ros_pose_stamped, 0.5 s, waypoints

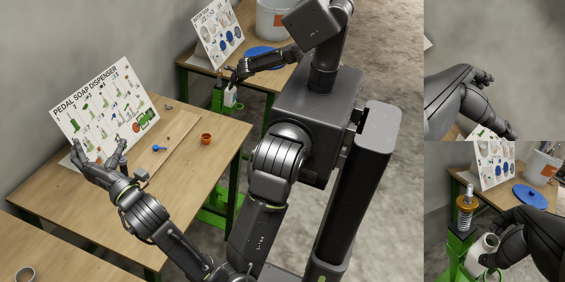R 523 -599 906, 33 9 -94, 26 -96 0, 42, tips 13 12 105, 21 66 105, 5 66 105, -9 34 51, -18 33 47. L 429 366 1350, 55 -82 16, -83 -56 -6, 81, tips 13 10 103, 18 -89 104, 3 -89 105, -11 -90 102, -24 -88 86. Base. Camera -56 835 1934, 31 -68 -67, -90 -44 3
right_pose: {position: {x: 0.5228, y: -0.5991, z: 0.9056}, orientation: {x: -0.976, y: -0.131, z: -0.174, w: 0.022}}
right_gripper: {position: 0.0420}
right_thumb: {thumb_x: 0.0126, thumb_y: 0.0115, thumb_z: 0.1046}
right_index: {index_x: 0.0205, index_y: 0.0662, index_z: 0.1048}
right_middle: {middle_x: 0.0054, middle_y: 0.0660, middle_z: 0.1047}
right_ring: {ring_x: -0.0088, ring_y: 0.0342, ring_z: 0.0512}
right_little: {little_x: -0.0183, little_y: 0.0334, little_z: 0.0465}
left_pose: {position: {x: 0.4289, y: 0.3655, z: 1.3504}, orientation: {x: 0.561, y: -0.323, z: 0.682, w: 0.339}}
left_gripper: {position: 0.0806}
left_thumb: {thumb_x: 0.0126, thumb_y: 0.0103, thumb_z: 0.1033}
left_index: {index_x: 0.0178, index_y: -0.0890, index_z: 0.1043}
left_middle: {middle_x: 0.0033, middle_y: -0.0895, middle_z: 0.1053}
left_ring: {ring_x: -0.0106, ring_y: -0.0901, ring_z: 0.1021}
left_little: {little_x: -0.0237, little_y: -0.0879, little_z: 0.0857}
base: {forward: 0.0000, left: 0.0000, turn_left: 0.000}

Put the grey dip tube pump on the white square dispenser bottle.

right_pose: {position: {x: 0.5142, y: -0.5956, z: 0.9388}, orientation: {x: -0.976, y: -0.131, z: -0.174, w: 0.022}}
right_thumb: {thumb_x: 0.0125, thumb_y: 0.0124, thumb_z: 0.1047}
right_index: {index_x: 0.0197, index_y: 0.0664, index_z: 0.1049}
right_middle: {middle_x: 0.0054, middle_y: 0.0671, middle_z: 0.1057}
right_ring: {ring_x: -0.0088, ring_y: 0.0339, ring_z: 0.0543}
right_little: {little_x: -0.0177, little_y: 0.0329, little_z: 0.0499}
left_pose: {position: {x: 0.4291, y: 0.3654, z: 1.3503}, orientation: {x: 0.561, y: -0.323, z: 0.682, w: 0.340}}
base: {forward: 0.0001, left: 0.0000, turn_left: 0.000}
